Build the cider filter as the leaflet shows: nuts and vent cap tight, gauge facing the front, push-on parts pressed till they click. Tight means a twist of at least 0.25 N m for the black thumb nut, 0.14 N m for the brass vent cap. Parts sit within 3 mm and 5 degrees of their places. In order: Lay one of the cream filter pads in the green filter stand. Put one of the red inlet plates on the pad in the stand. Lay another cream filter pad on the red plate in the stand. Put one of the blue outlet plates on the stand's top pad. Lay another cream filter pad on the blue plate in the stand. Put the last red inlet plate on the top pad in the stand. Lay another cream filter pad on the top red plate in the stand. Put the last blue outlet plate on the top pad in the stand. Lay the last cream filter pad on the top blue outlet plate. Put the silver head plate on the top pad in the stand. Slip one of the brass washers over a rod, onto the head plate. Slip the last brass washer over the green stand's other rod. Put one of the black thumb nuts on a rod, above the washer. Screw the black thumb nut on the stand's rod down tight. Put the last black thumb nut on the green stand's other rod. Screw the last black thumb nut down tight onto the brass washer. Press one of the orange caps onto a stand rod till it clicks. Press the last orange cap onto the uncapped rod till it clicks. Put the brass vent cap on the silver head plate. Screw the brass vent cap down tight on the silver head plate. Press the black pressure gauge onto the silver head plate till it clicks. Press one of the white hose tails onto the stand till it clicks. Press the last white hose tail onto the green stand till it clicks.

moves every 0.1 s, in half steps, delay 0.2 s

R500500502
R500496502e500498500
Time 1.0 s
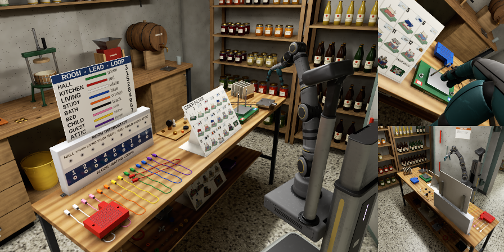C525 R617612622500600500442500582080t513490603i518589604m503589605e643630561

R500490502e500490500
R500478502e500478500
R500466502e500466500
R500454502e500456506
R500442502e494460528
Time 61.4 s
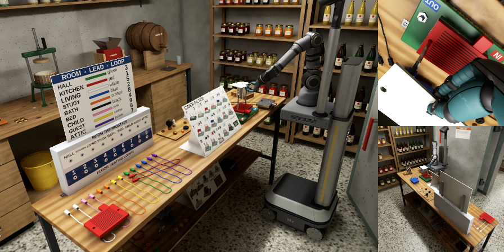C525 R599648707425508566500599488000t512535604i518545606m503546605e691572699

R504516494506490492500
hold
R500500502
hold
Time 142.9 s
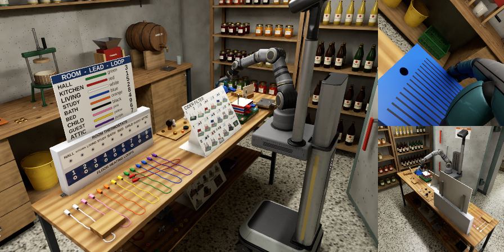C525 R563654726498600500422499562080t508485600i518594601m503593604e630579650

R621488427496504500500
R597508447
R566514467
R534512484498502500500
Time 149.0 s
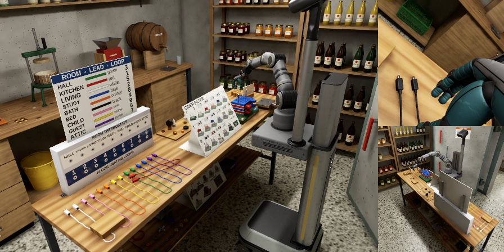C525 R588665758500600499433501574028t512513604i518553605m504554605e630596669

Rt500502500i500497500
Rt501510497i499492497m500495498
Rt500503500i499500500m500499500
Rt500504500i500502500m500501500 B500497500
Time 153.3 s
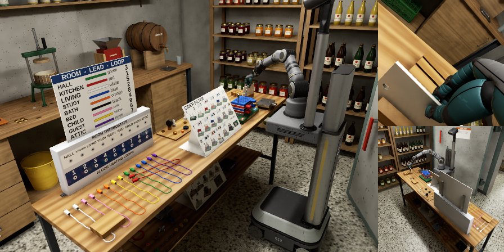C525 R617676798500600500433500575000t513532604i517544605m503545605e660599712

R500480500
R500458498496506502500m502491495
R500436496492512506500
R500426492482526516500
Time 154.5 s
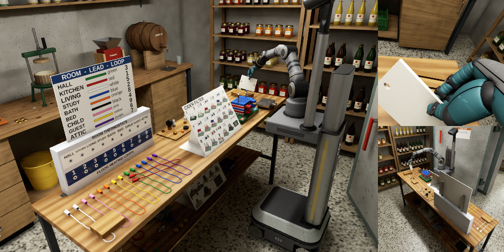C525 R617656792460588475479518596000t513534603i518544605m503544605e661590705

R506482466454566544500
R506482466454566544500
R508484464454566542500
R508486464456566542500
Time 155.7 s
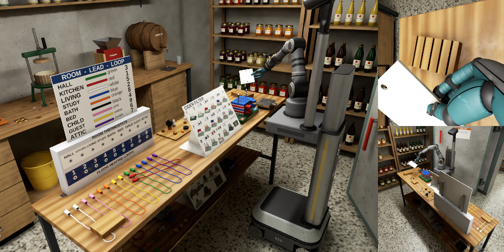C525 R620646775405522522529589535000t513534603i518544605m503545605e664576683

R505484446460556536500
R503486452468544528500
R500488464478530520500
R500492480488516510500
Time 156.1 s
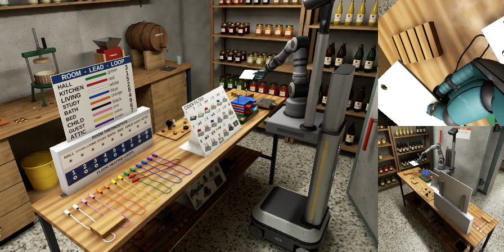C525 R621643767415511551514599503000t513534603i518544605m503545605e664572671

hold
hold
hold
R498500500
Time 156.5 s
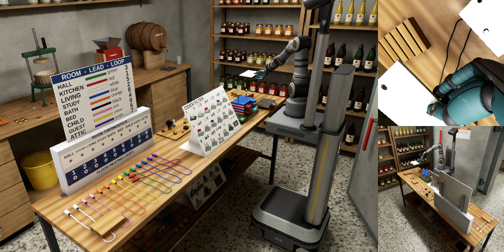C525 R622642763420510559508600494000t513534603i518544605m503545605e664572668

hold
Rm501489494 B499503500
B497511500
B493524500
B489538500
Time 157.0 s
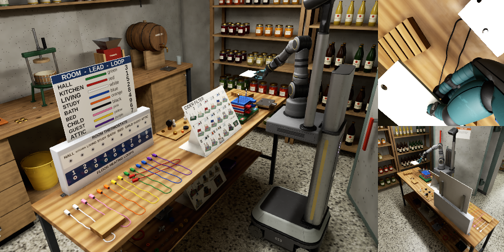C525 R622642763420510559508600494000t513534603i518544605m503545605e664572666

B485549501
R498498496 B483557501
B481562501
Rm502488493 B481565501
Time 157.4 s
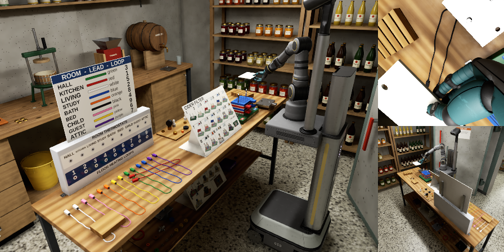C525 R616642747420510559508600494000t513534603i518544605m502544605e657572648

B481565501
B482562500
Rm500489494 B484555500
B486546500
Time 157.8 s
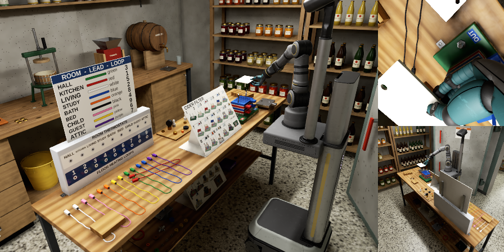C525 R606642721420510559508600494000t513534603i519544605m504545605e648572623

B490534501
Rm503488493 B493521500
hold
hold
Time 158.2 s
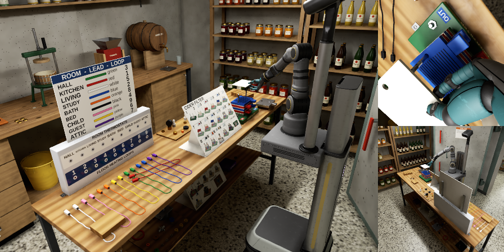C525 R600641704420510559508600495000t513534603i518544605m501544605e643572609

hold
hold
hold
hold
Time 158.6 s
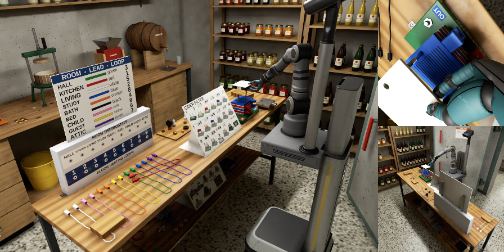C525 R600642704420510559508600494000t513534603i518544605m501543605e643572608

Ri498481490m503488493
hold
hold
R498508502t502525487i499482490m500490494
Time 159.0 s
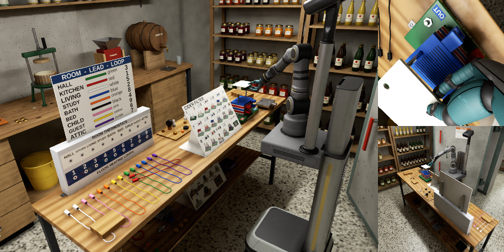C525 R600642704420510559508600494000t513534603i518544605m503544605e643572608

R498518502502500498500m499491495
R498534502
R496544504504500496500
R496548504504500496500
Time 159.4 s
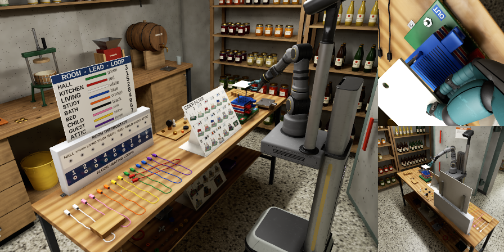C525 R600643704420510559508600495000t513534603i517544605m505544605e642572610

R496546504504502494500
R498540502504502496500
R498532502m500490494
R500526500
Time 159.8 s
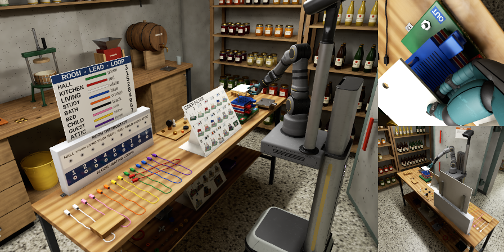C525 R599651704420510559511599497000t513534603i518544605m504544605e642573614

R500520502
R500514500m502488493
R498510502
hold
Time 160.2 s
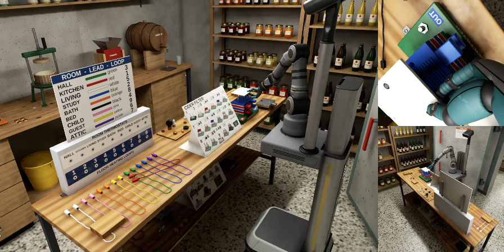C525 R599655704420510560511599498000t513534603i517544605m502544605e642573616

Rm500490495
R500500500
hold
hold
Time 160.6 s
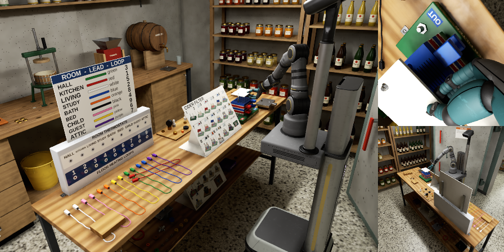C525 R599657705420510560511599498000t513534603i518544605m505544605e642574617

R498506502492500494500m501489494
R498512502486498486500
R498524502476498478500
R498530502474498472500m497492496
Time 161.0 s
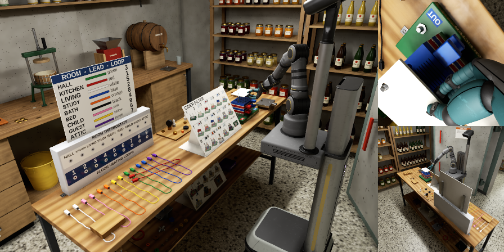C525 R599657704421513559513599496000t513534603i518544605m506544605e641574618

R498530504478500476500
R498522504486500484500m498491495
R500512502494502492500t502524488i499482491m500489493
hold
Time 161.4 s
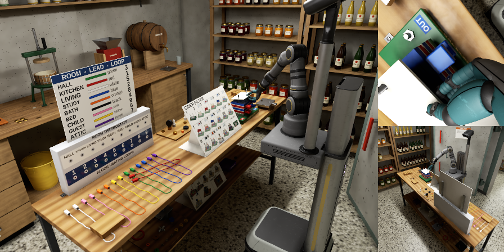C525 R599662705423531556527595484000t512534603i518544605m503544605e639575620

hold
Rm503488493
hold
hold
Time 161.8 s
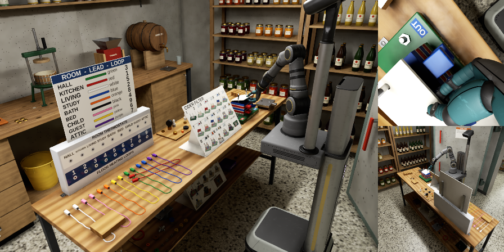C525 R599664705424534556529594482000t512533603i516544605m501543605e639575621

hold
hold
R498500500
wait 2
R498502500t501513495i500491496m501494497
Rt499500500i500499500m500499500
R502500498t500499500i500501500m500501500
R508494494t500499500i500502500m500502500
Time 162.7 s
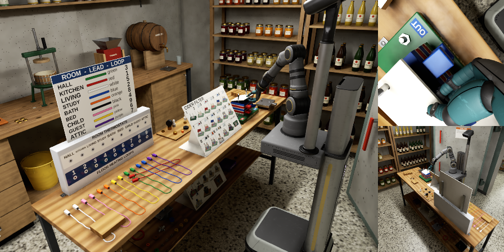C525 R599664705424534556529594482000t512533604i516544605m502544605e639575621

R518488484t500499499
R530484476
R532484476
R526488480
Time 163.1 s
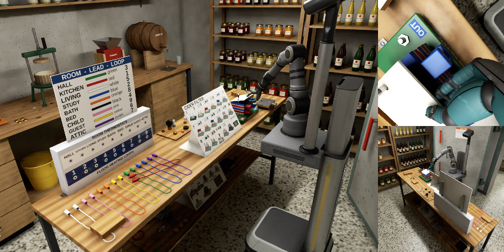C525 R601663703424534556529594482003t512531604i516547605m502546605e640574618

R516492488t500501501i501501500m500502500
Rt500500501i501502500
R502498500t501500501m501502500
Ri501501500
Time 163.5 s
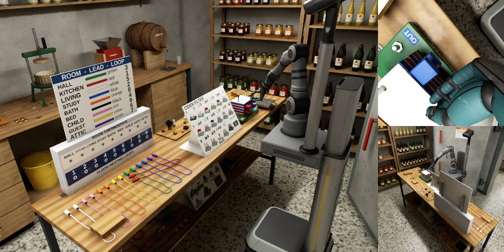C525 R605661700424534556529594482004t512530604i516547605m502547605e641573614

Rm501501500
R500500502500498500500t500497500i501503500m500504500
R506496500502494498500t500491500i500509500m500509500
R516492500506486494500t500486500i500514500m500514500
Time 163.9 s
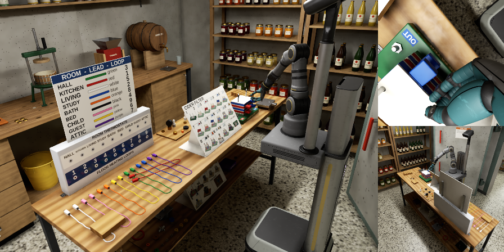C525 R605661700424534555529594482006t513530604i518548605m503549605e641573614

R532488502516470486500t500483500i500517500m500517500
R546486506524454478500t500481500i500518500m500518500
R556488513532440470500t500481500i500519500m500518500
R560492517536432466500t500481500i500519500m500518500
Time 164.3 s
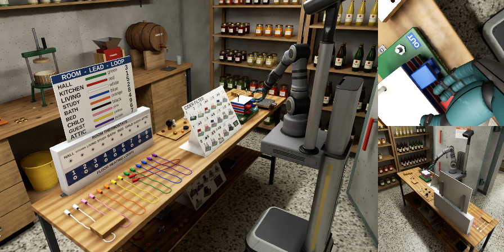C525 R609659700419535547537593494041t512513605i518566605m503567605e642573614

R564500523538428464500t500481498i500518498m500518499
R566504529538426464500t500482495i500517495m500518496
R568508535540426464500t500483492i500517491m500518492
R566510541540426464500t501484490i500516490m500515491
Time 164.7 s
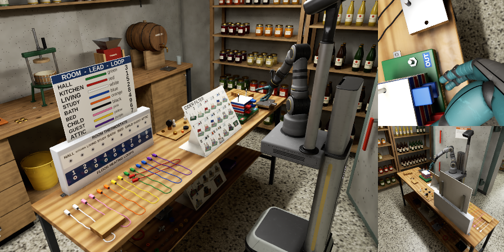C525 R620659702413544520549581531080t512490603i518589604m503589604e644573617

R559514549540426464500t499489493m500511493
R555518557540426464500t500494495
R549522563540426464500
R545524566540426464500
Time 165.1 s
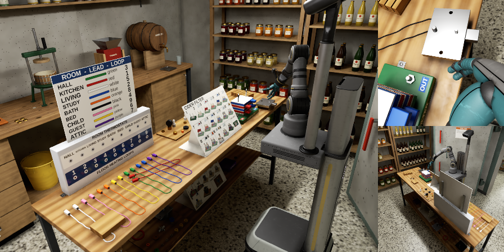C525 R631661709420560495541560569080t512474594i518605594m503605595e647577626

R537528570540426464500e533544564
R529530574540426464500
R521532578540428464500
R513532578540428464500
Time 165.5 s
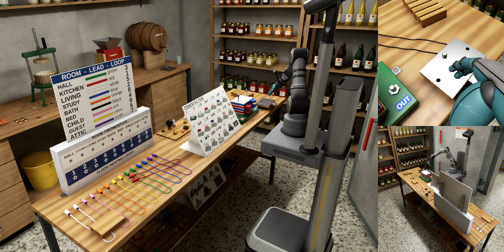C525 R638666721440577480514535593080t513474593i518605594m503606595e652584638

R507532576540428464500
R501532574540426464500
R497532568542426464500
R493532562542426464500
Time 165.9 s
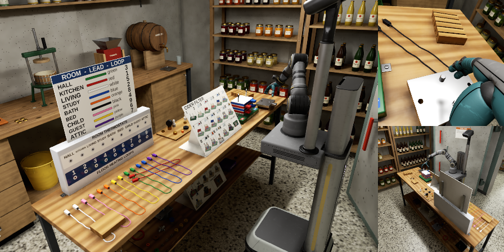C525 R641672734466592480477513596080t513474593i518605594m503606595e655594648

R491530552540430466500
R490528542534436470500
R492524530528452476500
R494518518520466484500
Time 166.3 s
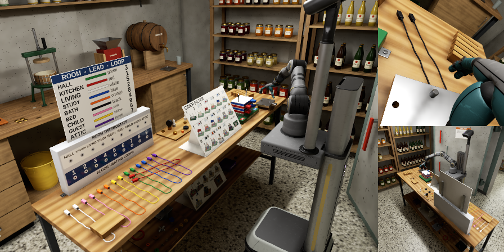C525 R640678744491599493440500580080t513474593i518605594m503606595e656604655

R496510508512482490500
hold
hold
R498498500
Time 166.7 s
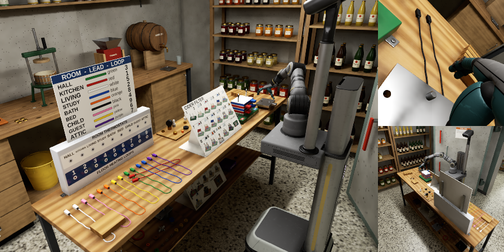C525 R640681746499600502428498569080t513474593i518605594m503606595e657607656

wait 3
R500508500t500503502i500497502m500497502
R498518498498500500500i500496502m500498501
R498534498t500499500i500498501m500498501
R498546498t500501501i500499501
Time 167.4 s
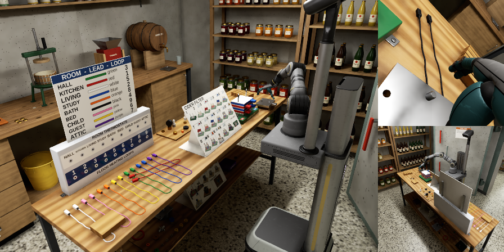C525 R640681746499600502428498570080t513475594i518604594m503604596e657607656

R498554498498500502500t500508505i500493504m500496502
R498550498t500502501i500501500m500501500
R498538498t500507504i500495503m500497502
R498522500t500497498i500503498m500501500
